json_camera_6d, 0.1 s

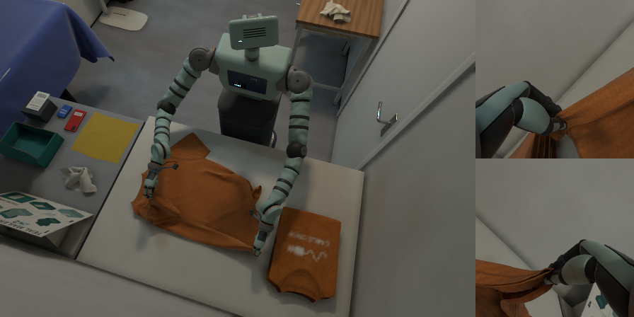R -383 165 1212, -19 85 48, -24 44 -87, 0, tips 13 35 106, 18 44 106, 3 41 106. L 76 401 1189, -14 76 63, 27 -59 76, 0, tips 11 -30 105, 18 -42 105, 4 -44 106. Base. Camera 1315, 1 -42 -91
{"right": {"position": [-0.383, 0.165, 1.212], "rotation": [0.951, 0.282, -0.124, -0.242, 0.437, -0.866], "gripper": 0.000, "thumb": [0.013, 0.035, 0.106], "index": [0.018, 0.044, 0.106], "middle": [0.003, 0.041, 0.106]}, "left": {"position": [0.076, 0.401, 1.189], "rotation": [-0.953, -0.279, 0.118, 0.267, -0.588, 0.764], "gripper": 0.000, "thumb": [0.011, -0.030, 0.105], "index": [0.018, -0.042, 0.105], "middle": [0.004, -0.044, 0.106]}, "base": [0.000, 0.000, 0.000]}

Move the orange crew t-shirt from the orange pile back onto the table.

{"right": {"position": [-0.379, 0.159, 1.228], "rotation": [0.952, 0.283, -0.120, -0.242, 0.447, -0.861], "gripper": 0.000, "thumb": [0.015, 0.061, 0.095], "index": [0.016, 0.027, 0.098], "middle": [0.004, 0.033, 0.102]}, "left": {"position": [0.076, 0.398, 1.193], "rotation": [-0.953, -0.279, 0.118, 0.269, -0.597, 0.756], "gripper": 0.000, "thumb": [0.019, -0.074, 0.077], "index": [0.013, -0.012, 0.086], "middle": [0.004, -0.027, 0.096]}, "base": [0.000, 0.000, 0.000]}
